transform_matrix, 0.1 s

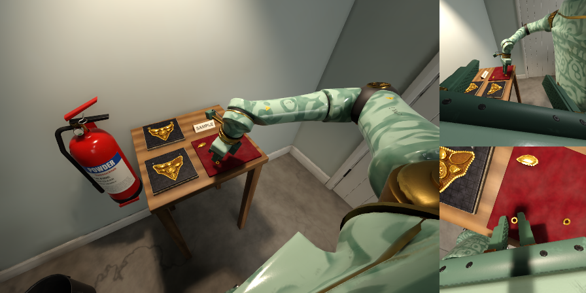R 486 -253 850, 31 15 -94, 43 -90 0, 18. L 358 256 1148, 2 -100 -7, -91 1 -41, 110. Camera 164 -45 1298, 57 -39 -72, -56 -83 0
right matrix: 0.848 0.429 0.311 0.486 0.403 -0.903 0.147 -0.253 0.344 0.001 -0.939 0.850; gripper: 0.018
left matrix: -0.408 -0.913 0.019 0.358 -0.070 0.011 -0.998 0.256 0.910 -0.409 -0.068 1.148; gripper: 0.110

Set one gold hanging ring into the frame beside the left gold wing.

right matrix: 0.852 0.422 0.310 0.486 0.396 -0.906 0.146 -0.253 0.342 -0.002 -0.940 0.850
left matrix: -0.408 -0.913 0.018 0.358 -0.070 0.011 -0.998 0.256 0.910 -0.409 -0.068 1.148
